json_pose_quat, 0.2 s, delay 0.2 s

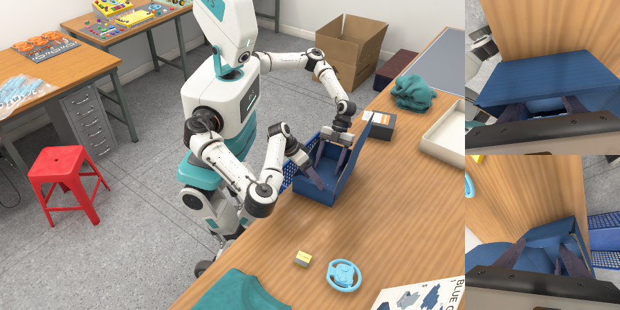R 415 -69 90, 53 10 -84, -61 73 -30, 89. L 440 81 19, -11 -52 -85, 98 -20 0, 77. Base. Camera 517 -1008 1058, -31 67 -67, 93 37 -6
{"right": {"position": [0.415, -0.069, 0.090], "rotation": [0.278, -0.364, 0.887, -0.057], "gripper": 0.089}, "left": {"position": [0.440, 0.081, 0.019], "rotation": [0.175, 0.743, 0.609, -0.215], "gripper": 0.077}, "base": [0.000, 0.000, 0.000]}

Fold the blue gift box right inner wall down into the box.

{"right": {"position": [0.422, -0.069, 0.081], "rotation": [0.239, -0.462, 0.843, -0.136]}, "left": {"position": [0.439, 0.081, 0.000], "rotation": [0.162, 0.748, 0.607, -0.215]}}
